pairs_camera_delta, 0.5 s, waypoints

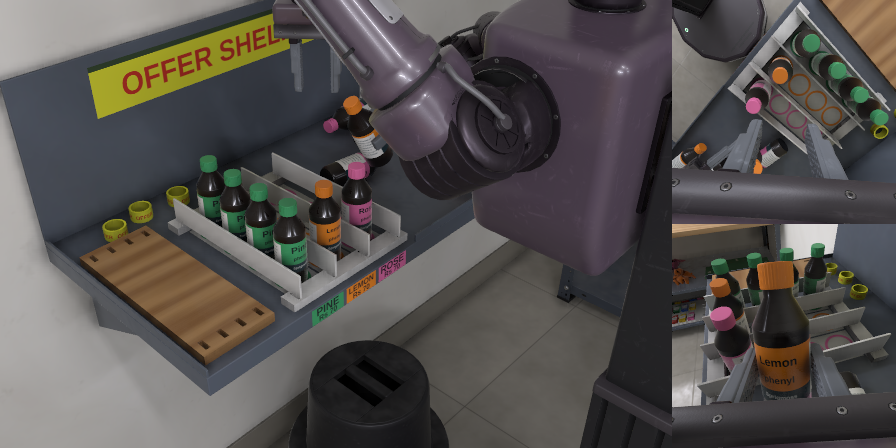R 58 -153 1303, -76 64 -12, -53 -49 69, 48. L -28 -207 1112, 2 83 55, -99 -5 10, 42. Base. Camera 743, -2 -83 -56

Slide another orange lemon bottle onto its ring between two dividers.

R: position x=-12 y=-26 z=-31 rotation rx=-15.5 ry=-11.1 rz=+18.8 grip=-6 | L: position x=+62 y=-60 z=+89 rotation rx=-0.3 ry=-16.3 rz=-11.3 | base forward=+0 left=+0 turn_left=+0.0
